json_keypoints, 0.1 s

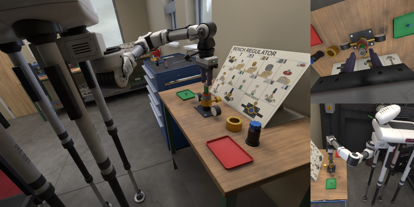R 661 -29 1014, 0 0 -100, 1 100 0, 41. Base. Camera 309 -633 1282, 12 88 -46, 96 -22 -17
{"arm": {"points": [661.2, -29.3, 1133.8, 660.5, -59.6, 1013.7, 661.2, 1.4, 1013.9]}, "base": [0.0, 0.0, 0.000]}

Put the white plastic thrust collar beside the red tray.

{"arm": {"points": [660.9, -29.4, 1131.7, 660.5, -39.5, 1011.7, 660.7, -18.6, 1011.7]}, "base": [-0.2, 0.0, 0.000]}
